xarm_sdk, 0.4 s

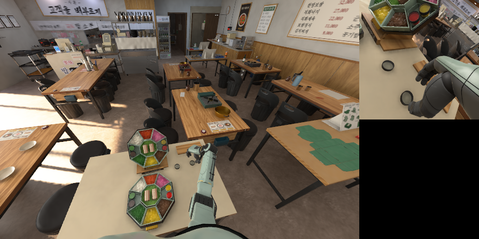R 601 307 881, 0 0 -100, 20 98 0, 57, tips 19 18 148, 31 95 150, 9 95 150, -13 48 80. Base. Head 38 40. Camera 97 53 1764, 60 47 -64, 61 -79 0
arm.set_servo_cartesian([600.8, 306.5, 880.5, -179.8, 0.2, 168.7])
arm.set_gripper_position(424)
arm.move_thumb(19.1, 18.2, 148.5)
arm.move_index(30.5, 94.8, 149.9)
arm.move_middle(8.6, 94.7, 150.1)
arm.move_ring(-13.3, 48.4, 79.6)
base.move(0.0, 0.0, 0.0)
head.move(37.9, 40.0)

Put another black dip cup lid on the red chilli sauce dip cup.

arm.set_servo_cartesian([601.3, 305.4, 835.2, -180.0, 0.3, 168.7])
arm.set_gripper_position(405)
arm.move_thumb(19.1, 21.2, 148.5)
arm.move_index(30.5, 92.8, 149.9)
arm.move_middle(8.6, 92.7, 150.1)
arm.move_ring(-13.3, 48.4, 79.7)
base.move(0.3, 0.0, 0.0)
